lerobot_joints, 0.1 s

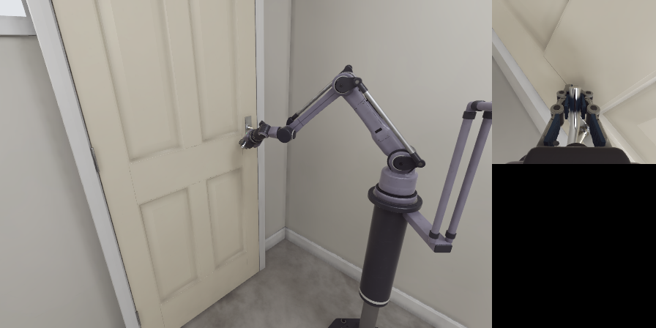R joints 29 42 134 -40 41 -84, 555 -427 951, 45 -73 -51, 76 2 65, 10. Camera 467 841 1382, 6 -92 -39, -100 -5 -3
{"j1.pos": 29.4, "j2.pos": 41.9, "j3.pos": 134.2, "j4.pos": -39.5, "j5.pos": 41.3, "j6.pos": -83.5, "grip.pos": 10}

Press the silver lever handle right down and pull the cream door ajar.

{"j1.pos": 27.9, "j2.pos": 39.7, "j3.pos": 137.8, "j4.pos": -42.5, "j5.pos": 44.2, "j6.pos": -78.6, "grip.pos": 0}
